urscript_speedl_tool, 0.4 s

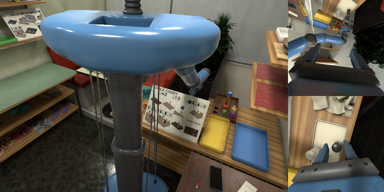R 434 814 1249, -33 94 4, 10 0 99, 48. L 118 477 1215, 83 53 -16, 19 0 98, 94. Base. Camera 915, 1 56 83, 100 -2 0

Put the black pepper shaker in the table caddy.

speedl(in_tool([-0.021, -0.001, 0.060, 0.01, 0.00, -0.02]), a=5) # right
rq_move(124) # right
speedl(in_tool([0.000, 0.000, 0.000, 0.00, 0.00, 0.00]), a=5) # left
rq_move(0) # left
set_base([0.000, 0.000, 0.000])
